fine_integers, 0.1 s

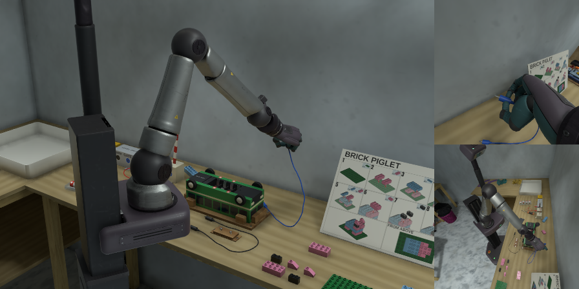R 610 175 261, 22 47 -86, 94 -33 7, 1, tips 18 35 106, 18 57 108, 7 45 63, -10 43 56, -22 41 51. Base. Camera -298 -1248 943, 38 85 -37, 91 -41 0
60954,17514,26097,-22670,-16434,-6863,122,1834,3502,10571,1849,5709,10764,660,4538,6272,-1027,4267,5565,-2182,4145,5069,0,0,0

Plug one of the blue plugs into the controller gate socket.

60313,21545,32144,-23053,-15644,-7617,0,1936,4501,10021,2046,4609,10162,660,4538,6126,-1051,4295,5550,-2179,4239,5022,-2,1,0
